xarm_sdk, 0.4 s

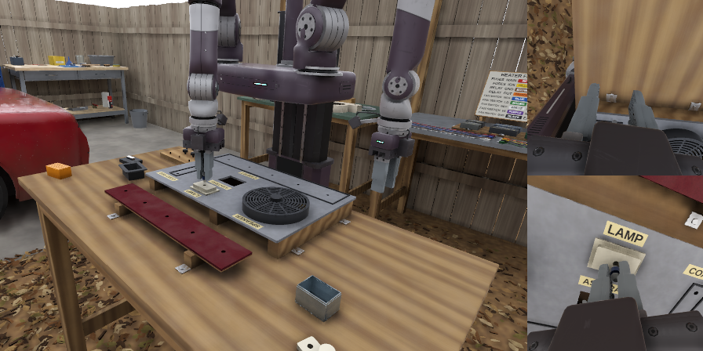R 315 38 96, 0 0 -100, 50 -86 0, 12. L 103 432 133, 0 0 -100, 100 -6 0, 38. Base. Camera 834 717 413, -70 -63 -35, -68 73 5
right.set_servo_cartesian([315.0, 38.4, 96.5, -180.0, 0.1, 30.2])
right.set_gripper_position(105)
left.set_servo_cartesian([103.0, 431.6, 133.2, 180.0, -0.1, 86.5])
left.set_gripper_position(347)
base.move(0.0, 0.0, 0.0)

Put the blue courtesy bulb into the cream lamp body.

right.set_servo_cartesian([315.8, 38.5, 83.5, -180.0, 0.1, 30.2])
right.set_gripper_position(0)
left.set_servo_cartesian([103.0, 431.6, 133.2, 180.0, -0.2, 86.5])
base.move(-0.2, 0.2, 0.0)
